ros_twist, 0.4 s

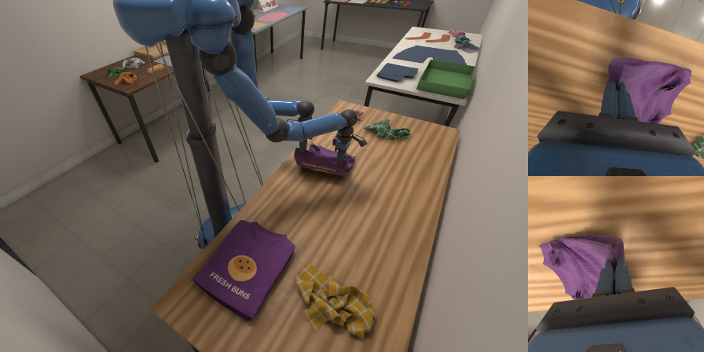R 552 -27 959, 1 0 -100, -40 -92 0, 8. L 374 45 959, 0 0 -100, 40 92 0, 5. Base. Camera 321 -1054 1798, -10 72 -68, 99 10 -4

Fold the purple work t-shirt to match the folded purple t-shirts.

right_twist: {linear: {x: 0.006, y: -0.020, z: 0.051}, angular: {x: 0.03, y: 0.00, z: -0.11}}
right_gripper: {position: 0.006}
left_twist: {linear: {x: 0.014, y: 0.001, z: 0.052}, angular: {x: -0.03, y: -0.06, z: -0.11}}
left_gripper: {position: 0.000}
cmd_vel: {linear: {x: 0.000, y: 0.000}, angular: {z: 0.000}}
